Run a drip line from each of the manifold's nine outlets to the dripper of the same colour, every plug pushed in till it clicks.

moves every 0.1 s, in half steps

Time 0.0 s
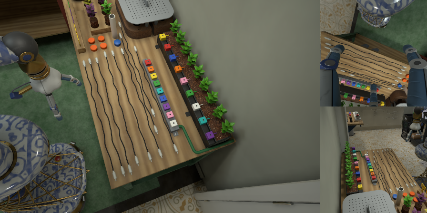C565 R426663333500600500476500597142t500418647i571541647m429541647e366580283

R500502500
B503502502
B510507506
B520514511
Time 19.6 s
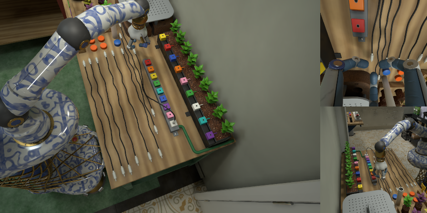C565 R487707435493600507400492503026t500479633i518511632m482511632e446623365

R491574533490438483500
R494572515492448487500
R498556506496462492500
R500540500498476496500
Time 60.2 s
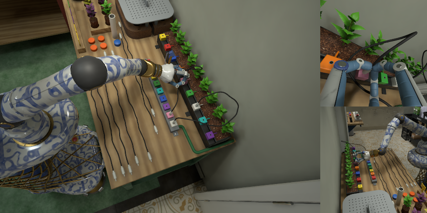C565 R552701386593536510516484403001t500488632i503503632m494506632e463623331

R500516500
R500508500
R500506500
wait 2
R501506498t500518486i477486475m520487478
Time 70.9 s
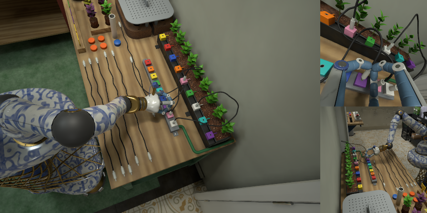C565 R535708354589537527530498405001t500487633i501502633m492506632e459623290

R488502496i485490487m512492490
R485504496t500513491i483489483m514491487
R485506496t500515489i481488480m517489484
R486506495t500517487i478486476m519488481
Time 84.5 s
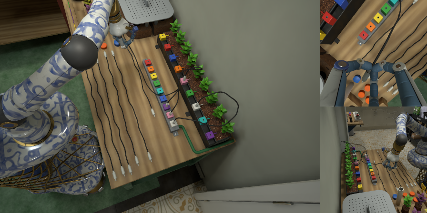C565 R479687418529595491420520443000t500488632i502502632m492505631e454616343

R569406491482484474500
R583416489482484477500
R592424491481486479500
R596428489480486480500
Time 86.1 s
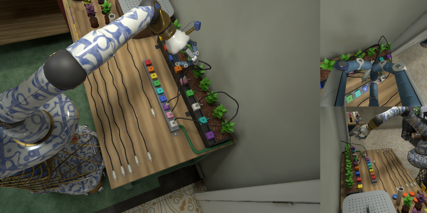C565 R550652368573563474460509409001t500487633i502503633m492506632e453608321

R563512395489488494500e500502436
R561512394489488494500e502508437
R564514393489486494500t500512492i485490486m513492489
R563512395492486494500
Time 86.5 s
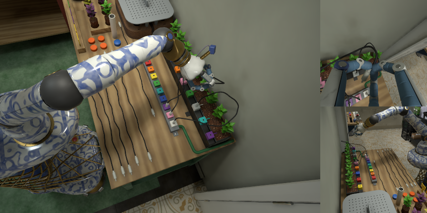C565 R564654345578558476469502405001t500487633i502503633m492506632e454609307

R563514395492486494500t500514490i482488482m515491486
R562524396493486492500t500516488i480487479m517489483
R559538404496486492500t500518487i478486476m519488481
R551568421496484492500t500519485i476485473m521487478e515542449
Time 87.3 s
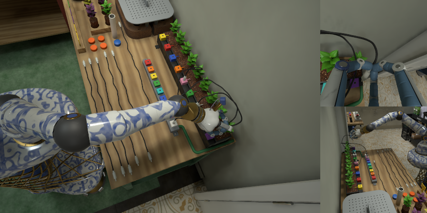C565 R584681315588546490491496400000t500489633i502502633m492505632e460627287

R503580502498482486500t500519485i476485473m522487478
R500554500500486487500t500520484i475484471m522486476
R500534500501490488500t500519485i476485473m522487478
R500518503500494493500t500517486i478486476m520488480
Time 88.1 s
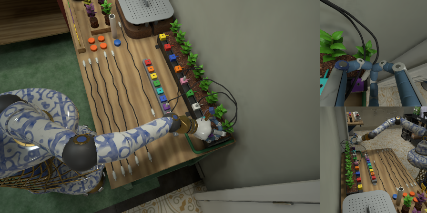C565 R585694315593537500502496400001t500488633i502503633m492506633e462640278

hold
R497506500502500501500
R494510501504502501500
R494512501
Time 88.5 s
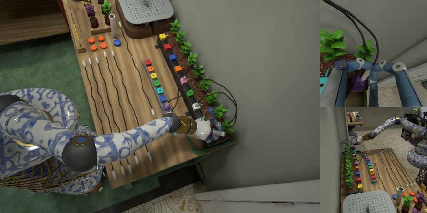C565 R584695315593538500501498400001t500488633i502503633m492506633e462640278

R494512501503502500500
R496510499
R498510499
R500512500
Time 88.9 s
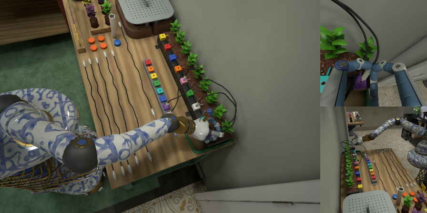C565 R584697315593538500500499400001t500488633i502503633m492506633e462642277

R499512502
R492506501
R487502500
R484502501t500513491i483488484m514491487
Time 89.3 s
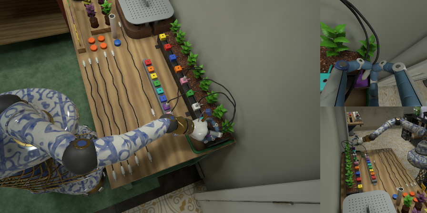C565 R582698315593538500500499400001t500488633i502503633m492506633e461642276

R483504500t500515488i481487480m517490484
R483504500t500517487i479486477m519488481
R484506501t500519485i477485474m521487478
R490506500t500519484i476485472m522487477
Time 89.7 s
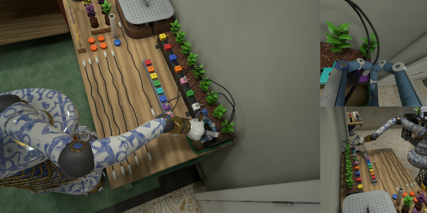C565 R579698315593537500500499400000t500488633i502503633m492505632e460641274

Rt500517487i478486477m519488481
Rt500516488i480487479m518489483
R500506500500500500500t500514490i482488482m516491486
Rt500511492i485490486m513492489
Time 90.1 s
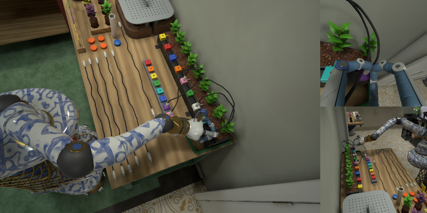C565 R578698315593537500500499400000t500488633i502503633m492505632e459641274

R500508500t500509494i488491490m509494492
R500514500t500506496i491493493m506496495
R500520500t500505497i494495495m504497497
R502524501
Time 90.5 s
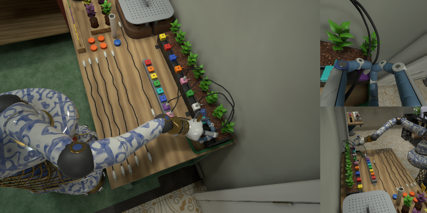C565 R578699315593537500500499400002t500487634i502503634m491506633e460641274

R502528501
R502530501
R502530501i491494493
Rt500507495m503496496
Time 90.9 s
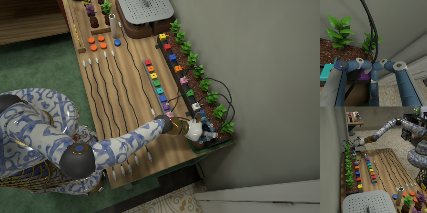C565 R578701316593537500500499400003t500486634i505502635m494506632e460643274

Rt500508495i488494491m504495496
R502508501i487493491
R502496501t500509494i486493490m505494495
R502496501
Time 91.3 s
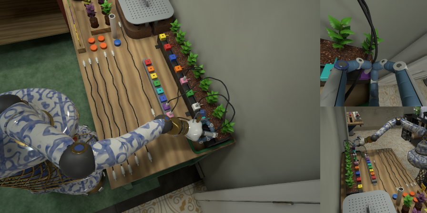C565 R578701316593537500500500400003t500486634i505502635m493506631e460642274

Rt500510493i485492489m507494494e498500496
Ri485492488
R501500498t500511493i484491487m508494493
hold
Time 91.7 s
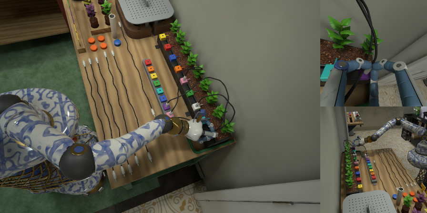C565 R578700316593538500500499400002t500487634i505502635m494505631e460643273

R501502498t500507494i491495491m504496495
Rt500499497i503503496m495501499
R498498499t500493499i512508498m489505501
R493492500t500492500i514508499m489505502
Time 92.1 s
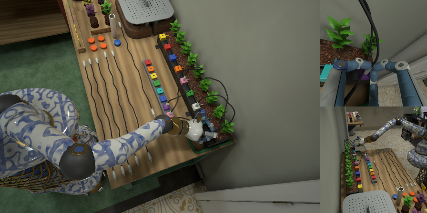C565 R578700315593537500500499400008t500485632i507505632m490506630e460643273

R482486501
R472480501
R454472501i502501500
R439466502499496502500t500500499
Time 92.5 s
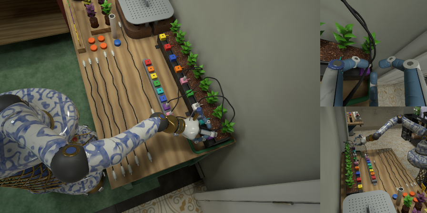C565 R574696316593537500500499400026t500478633i519511633m482510633e456637271

R429466505494484508500
R426470512485468516500t500501499
R423482523479452522500t500501500
R423492530472442524500
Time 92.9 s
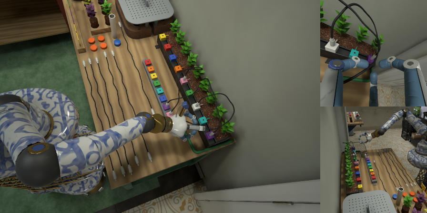C565 R556689319587547516523490403026t500479632i519511632m482511633e444620268

R428502536471438523500
R432510544472438521500
R436518550471440519500
R436520552471440516500
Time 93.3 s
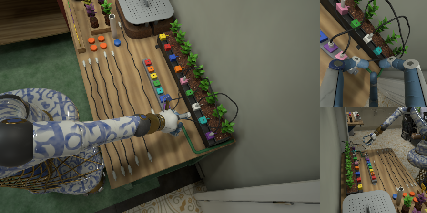C565 R540691328567564538564477426026t500479632i519511632m482511633e437605278

R438522554471442516500
R438522554468444516500
R440524555468446516500
R440524555465446517500
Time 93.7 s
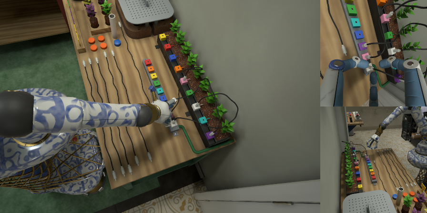C565 R526695340542579544589472465026t500479632i519511632m482511633e437599291

R444532553463448517500
R448544551460450517500
R458558543459454519500
R468568533456456519500
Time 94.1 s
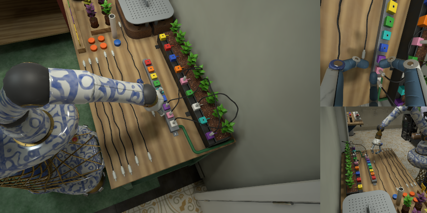C565 R514705350517594530598480507026t500479632i519511632m482511633e443599307

R481574523457462518500
R490572513462470514500
R497558508470480510500
R499540504480486507500
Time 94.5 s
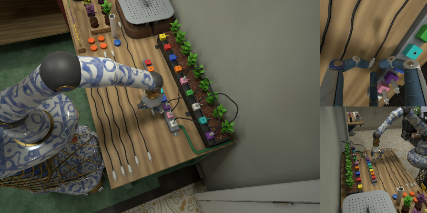C565 R511718353503600507595495532026t500479632i519511632m482511633e452607321

R499520502489494504500
R500508500
R500502500498500499500
R500502500
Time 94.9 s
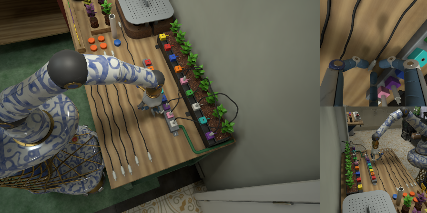C565 R511722353500600500593500536026t500479632i519511632m482511633e454610324

R500504500
R508518503
R512532507500502500500
R511538506
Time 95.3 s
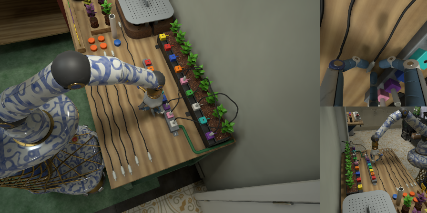C565 R512725354500600500594500535026t500479632i519511632m482511633e456612325

R508532503
R503526500
R500520500
R500512500
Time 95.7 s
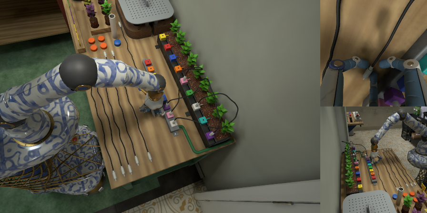C565 R513730354500600500594500535026t500479632i519511632m482510632e459616326

hold
Rt500499501i499500501
hold
Rt500502501i498499501m502499501
Rt500504501i496498501m504498501
Rt500504500
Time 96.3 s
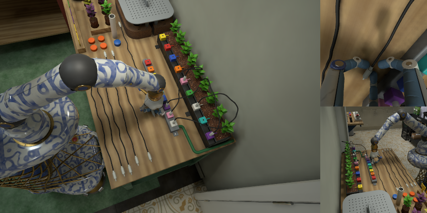C565 R513730354500600500594500535021t500482633i516509632m484509633e459616326

Rt500504500i496498500m504498500
Rt500504500i496498500m504498500
Rt500499500i496498500m504498500
Ri496498500m499500500
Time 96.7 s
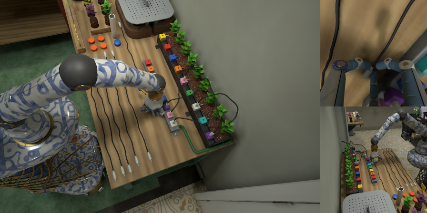C565 R513730354500600500594500535013t500484632i512507632m487508632e459616326

Ri496498500
Ri496498501
Ri497498501
Ri497498501
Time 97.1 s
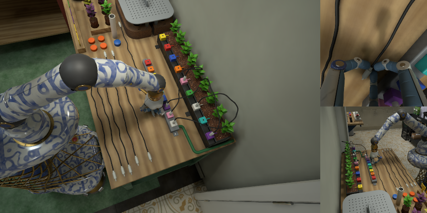C565 R513731354500600500594500535012t500483632i507505632m486508632e459616326

Ri497498501
Ri496498501
Ri496498501
Ri496497501
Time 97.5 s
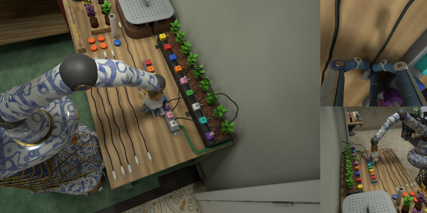C565 R513730354500600500594500535009t500483632i503503632m486508632e459616326

Ri496497501
Rt500504498i496497496m505497497
Rt500513493i487492487m515491489
Rt500519487i480488476m523487480
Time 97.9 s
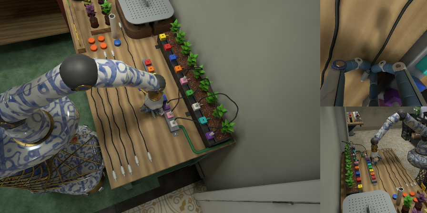C565 R513731354500600500594500535003t500485631i501501631m490505629e459616326

Rt500520486i478487474m522488480
R500502500m521488480
R500494500t500516490i480488480m517490484
R500484500t500513492i483489484m514492488
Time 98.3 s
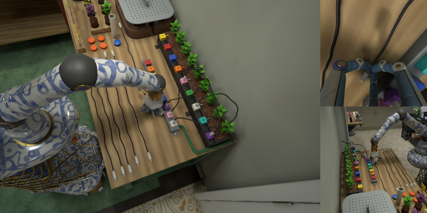C565 R513730354500600500594500535001t500487631i501502631m492505630e458615326

R500466500t500509495i487492489m510494492
R500448500501502498500i488492490m509494493
R498428499506510489500
R498410496510518480500m510494492
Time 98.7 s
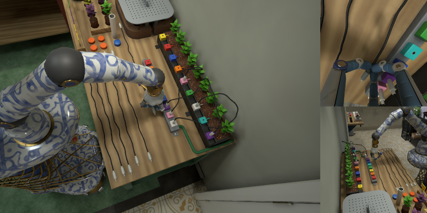C565 R513716354506600502595493530002t500486632i501502632m491505631e453608324

R501394486514524471500i487491489
R506388472517528467500
R513398445521530468500
R523412422524530471500
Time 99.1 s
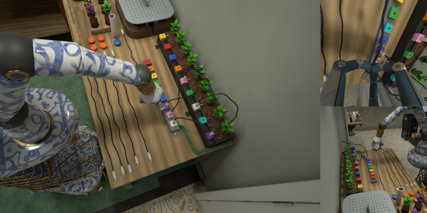C565 R515695348528595511595471510002t500486632i501502632m491505631e434592318

R530430403525528473500
R534446393523528475500
R538452389526528475500
R537448403528526476500e468496436
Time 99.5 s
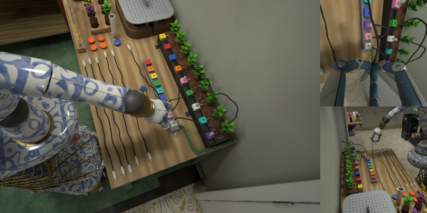C565 R524680323552583521585452480002t500486632i501502632m491505631e423587306

R533440465528524479500t500511493i486491487m512493490
R527436535529524481500
R516446589530522483500t500513491i484489484m514492488
R507462612532522484500t500515490i481488481m516490485
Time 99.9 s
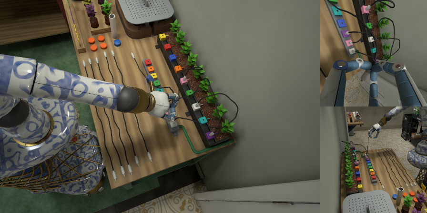C565 R529667330565571527575448458001t500486632i501502632m491505631e418586304

R504468620532520487500t500517488i479487478m518489483
R503476624531518488500t500519486i477486474m520488479
R505504618533518489500t500517488i479487478m519489483
R507540605533516492500t500518486i477486474m521488479
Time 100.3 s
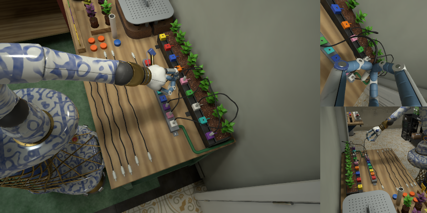C565 R530664359576557532561457433000t500488632i501502632m492505631e420586307

R507584568533516492500t500520484i475484471m523487476e604562430
R508614533533514492500e625596406
R506624512536512495500e625626401
R504626505535512496500e610642415
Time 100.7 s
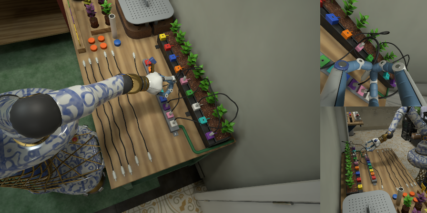C565 R532687366581546536551474418000t500488632i501502632m492505631e445605291

R502606504533512499500e582634433
R500582503532510501500e552616449
R500556500527508500500t500517487i478486476m519489481
R501538498522506501500t500514490i482488482m515491486
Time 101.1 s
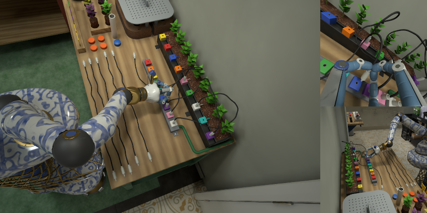C565 R532703366584538539545493411000t500488632i501502632m492505632e459631279

R501520498512504501500t500510494i486491488m511494491
R500508500
Rm511493491
hold
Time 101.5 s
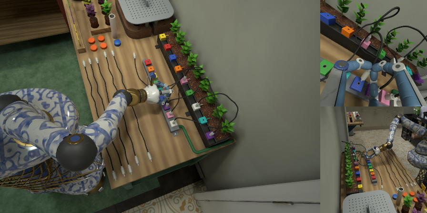C565 R532704366584537539544496410001t500487633i501502633m491505632e460636278

hold
R498506499502500501500
R497510498
R496512499
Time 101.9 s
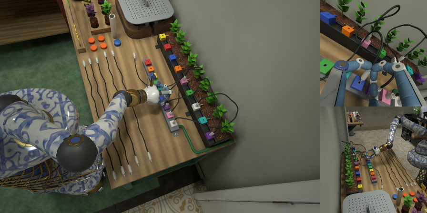C565 R532705366584537540544497410001t500487633i501502633m491505632e460636277

R496512499
R497512500502500501500
R498512499
R500510500
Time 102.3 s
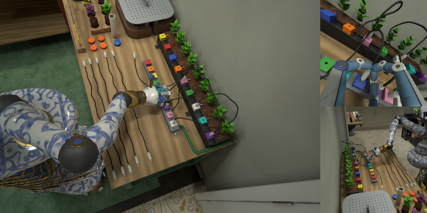C565 R531708366584538540544498410001t500487633i501502633m491505632e460638277

R500510500
R494506498
R489502494
R486502492
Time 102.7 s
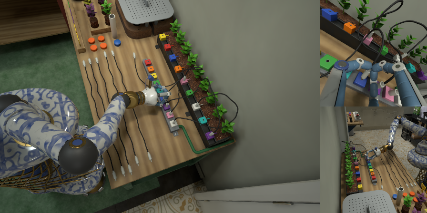C565 R530708365584538540544498410001t500487633i501502633m491505632e460639276

R485502494t500513491i484489484m514492488
R485504494t500515489i481488481m516490485
R488506493t500517487i479486477m518489482
R491506496t500518485i477485474m521488479
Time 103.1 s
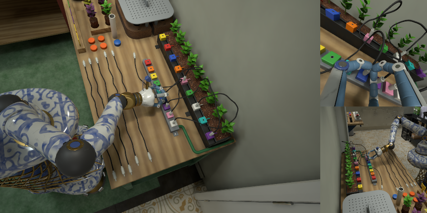C565 R527708364584537540544498410001t500488633i501502633m491505632e459638275

Rt500520484i476484471m522487476
Rt500521483i475484470m523487475
Rt500518485i477485474m521488479
Rt500516488i479487479m518489483
